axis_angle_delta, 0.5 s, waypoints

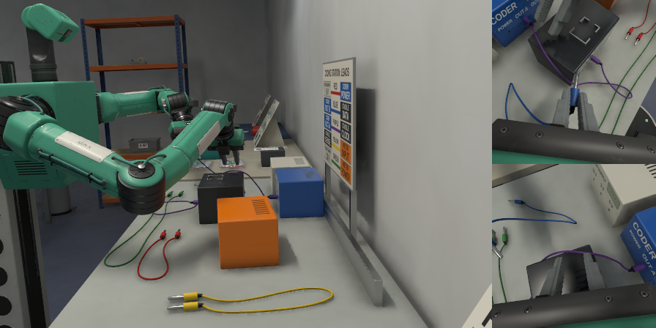R 594 47 955, 11 63 -77, 99 -17 0, 29. L 470 134 967, 31 -53 -79, -87 -49 -1, 12. Base. Camera 677 -1394 1210, -2 98 -18, 100 2 -4

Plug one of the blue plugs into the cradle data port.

right position: 0.0 0.0 0.0
left position: -2.6 -5.4 -3.3; rotation: -0.02 0.00 1.00 35.8; gripper: 0.0
base: 0.0 0.0 0.0
